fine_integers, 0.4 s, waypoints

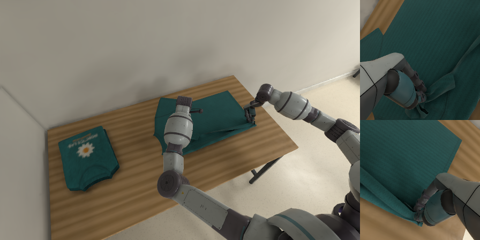R 739 -233 36, -54 -4 -84, 84 5 -54, 0, tips 21 47 154, 31 65 155, 5 63 154. L 798 241 47, -50 23 -84, -76 34 55, 0, tips 21 -45 153, 31 -62 155, 7 -61 153. Base. Camera 197 529 1080, 55 -22 -81, -34 -94 3
73949,-23319,3565,-18491,-19586,5900,0,2140,4723,15417,3083,6504,15490,545,6337,15430,79799,24066,4690,14916,-23044,-6928,0,2146,-4495,15305,3072,-6170,15468,686,-6130,15274,0,0,0

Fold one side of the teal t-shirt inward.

74444,-23344,3238,-18327,-19412,6125,0,2631,8488,13657,2902,4275,14416,674,5163,14802,81309,24098,3259,14146,-23445,-7401,0,2509,-7807,13855,2793,-3851,14358,702,-5323,14827,-2,-2,1
